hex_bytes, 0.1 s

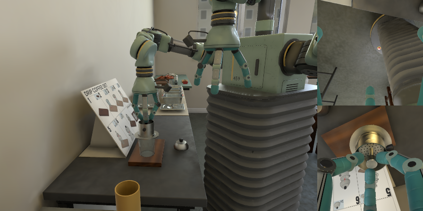R -50 220 685, 0 100 0, -86 0 -52, 22, tips 0 -19 147, 17 9 147, -17 9 146. L 166 81 536, 0 100 0, -59 0 81, 142, tips 0 82 147, 71 -41 147, -71 -41 147. Base. Camera 386, -1 25 97, 100 2 0

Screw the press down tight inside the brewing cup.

800800800800800800E8180080D8007F380080080D800800800800800800800800000800800800800800800800800800800800800
